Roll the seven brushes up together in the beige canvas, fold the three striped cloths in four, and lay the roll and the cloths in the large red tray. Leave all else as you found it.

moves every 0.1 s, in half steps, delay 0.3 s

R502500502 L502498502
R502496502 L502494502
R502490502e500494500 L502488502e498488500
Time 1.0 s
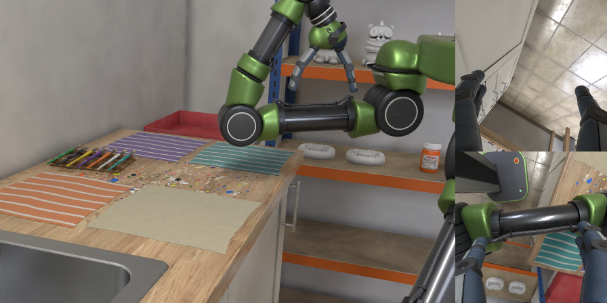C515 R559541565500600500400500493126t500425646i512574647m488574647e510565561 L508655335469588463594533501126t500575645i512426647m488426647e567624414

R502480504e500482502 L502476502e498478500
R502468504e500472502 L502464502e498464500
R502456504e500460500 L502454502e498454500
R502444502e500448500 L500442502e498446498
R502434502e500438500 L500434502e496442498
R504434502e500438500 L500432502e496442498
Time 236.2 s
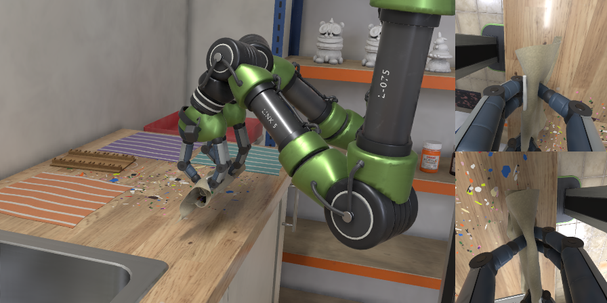C515 R504579514514599496595486471000t500489642i512505645m488507646e586565527 L494579483514599496406514530000t500511643i512499645m488499645e554565425

hold
hold
L502500500
hold
hold
hold
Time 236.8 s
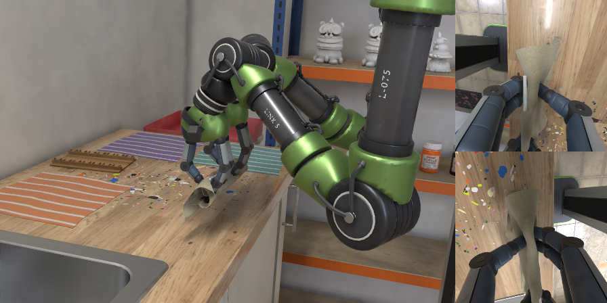C515 R505579514514599496594485471000t500489642i512505645m488507646e586565527 L495579483514599495406515530000t500511643i512499645m488499645e554565425

hold
hold
hold
hold
hold
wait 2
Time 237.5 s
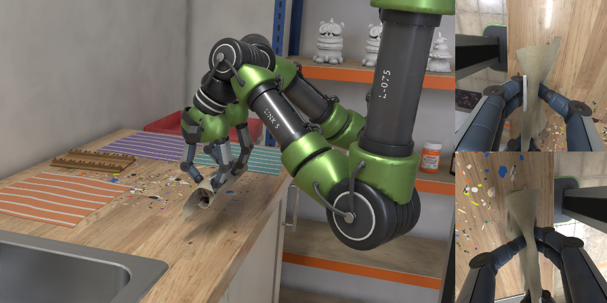C515 R505579514514599496594485471000t500489642i512505645m488507646e586565527 L495579483514599495406515530000t500511643i512499645m488499645e554565425

hold
R502502500 L502502500
R500506500 L500506500500498498500
R496512500498500498500 L496510500
R494514502498500496500 L494514500500500496500
R492516503 L490516503500500496500
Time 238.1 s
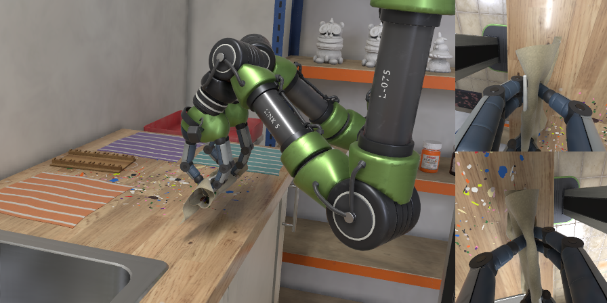C515 R505579514514599496594485471000t500489642i512505645m488507646e586565527 L495579483514599495406515530000t500511643i512499645m488499645e554565425

R490516503500500496500 L490518503500500496500
R488518505500500496500 L488518503498500496500
R486516505498500496500 L488518503498500496500
R486516505498500496500 L486516505498500494500
R486514505498500494500 L486516505500500494500
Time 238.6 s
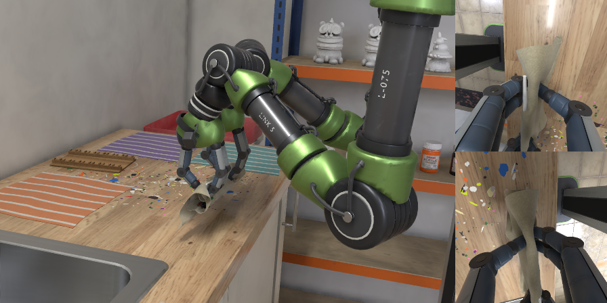C515 R504582514516599495594483471000t500489642i512505645m488507646e586565527 L494582483516599495406517529000t500511643i512499645m488499645e553565426

R486514505498500494500 L484514505500500494500
R484514505497500492500 L484512505498500494500
R482512505 L484512505498500494500
R482510505498502494500 L482512505498500494500
R482510505498500494500 L482512505498500494500
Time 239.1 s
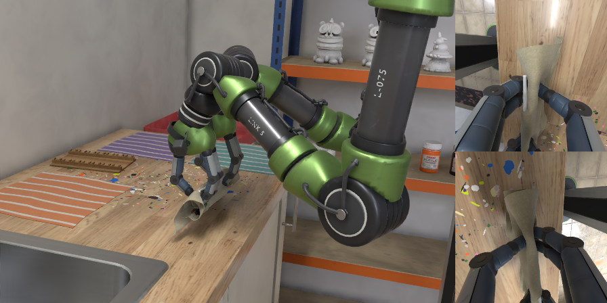C515 R501586515521598494593478471000t500489642i512505645m488507646e582565527 L491586484521598494407522529000t500511643i512499645m488499645e551565428

R482510505497500492500 L482510505498500494500
R482510505 L482510505497500492500
R482510507498500494500 L480510505
R480510507 L482510505500500494500
R480510505498500496500 L482510505500500496500
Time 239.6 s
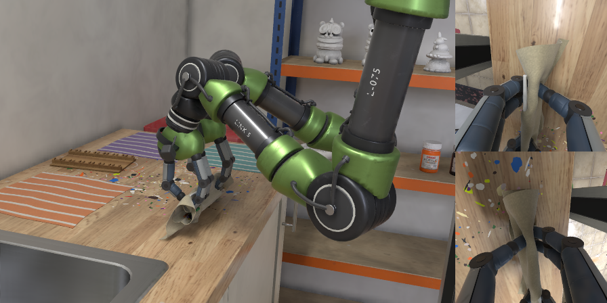C515 R497589516525596492592473472000t500489642i512505645m488507646e577564526 L487589485525596492408527529000t500511643i512499645m488499645e547564431

R482510505500500496500 L482508505500500496500
R482510505500502496500 L482510505
R480508507500502496500 L480508505498500496500
R482508507 L480508505
R482506505498500496500 L482506505
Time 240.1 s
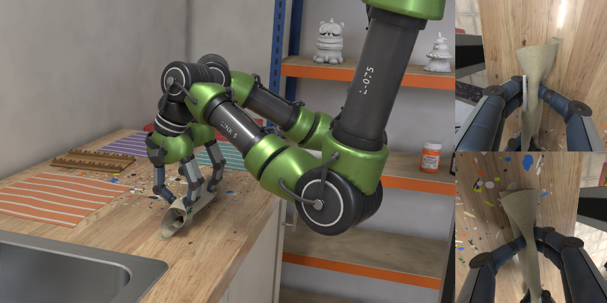C515 R493591518529595491591469472000t500489642i512505645m488507646e573563526 L483591487530595491409531529000t500511643i512499645m488499645e543564434

R484506505 L484506505500500498500
R488504503 L488504503500500498500
R492504503500500498500 L492504503
L496502500
hold
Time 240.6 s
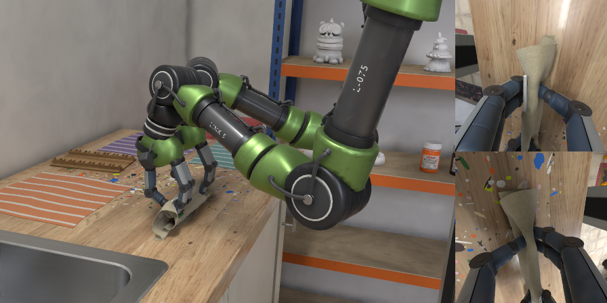C515 R489593519532594490590467472000t500489642i512505645m488507646e568562526 L479593488532594490410533528000t500511643i512499645m488499645e540563436

hold
hold
hold
hold
hold
